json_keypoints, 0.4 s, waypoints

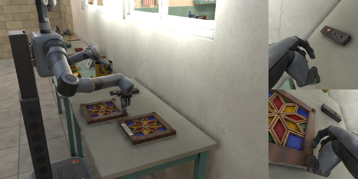R 415 -328 863, 0 -4 -100, 37 93 -4, 9, tips 17 29 107, 26 65 109, 6 44 74, -13 40 67. L 475 155 956, 0 1 -100, -94 34 0, 10, tips 18 -28 108, 26 -65 109, 6 -43 74, -13 -40 66. Base. Camera -137 -1606 1547, 41 84 -37, 90 -44 -2
{"right": {"points": [415.2, -323.1, 982.6, 409.6, -341.3, 863.2, 420.5, -314.1, 862.1], "thumb": [17.5, 28.6, 106.7], "index": [25.6, 65.0, 109.0], "middle": [5.6, 43.9, 74.5], "ring": [-13.1, 40.1, 66.6]}, "left": {"points": [474.8, 154.4, 1075.9, 461.1, 160.3, 955.9, 489.6, 149.9, 955.9], "thumb": [17.7, -27.6, 107.6], "index": [25.6, -65.4, 109.3], "middle": [5.6, -43.4, 74.5], "ring": [-13.1, -40.1, 66.3]}, "base": [0.0, 0.0, 0.000]}

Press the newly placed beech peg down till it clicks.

{"right": {"points": [435.5, -294.6, 1014.6, 429.4, -312.0, 894.9, 440.7, -281.3, 894.3], "thumb": [16.9, 26.3, 108.6], "index": [26.0, 65.1, 109.0], "middle": [5.6, 44.0, 74.1], "ring": [-13.3, 40.3, 66.1]}, "left": {"points": [477.4, 152.7, 1075.9, 463.2, 158.9, 955.9, 492.2, 148.3, 955.9], "thumb": [17.7, -27.3, 108.0], "index": [25.1, -65.5, 109.2], "middle": [5.6, -43.4, 74.2], "ring": [-13.3, -40.5, 65.9]}, "base": [0.1, 0.0, 0.001]}
